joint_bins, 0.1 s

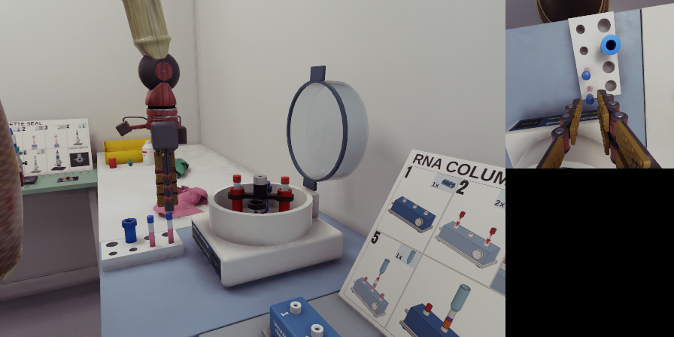R joints 10 24 53 93 3 10 8, 463 -72 953, 0 1 -100, 36 93 1, 24. Torso joints 485. Base. Camera 150 -755 1204, 61 75 -24, 77 -63 -1

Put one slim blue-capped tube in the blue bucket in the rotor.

128 131 129 125 128 126 127 46 128 128 128 128
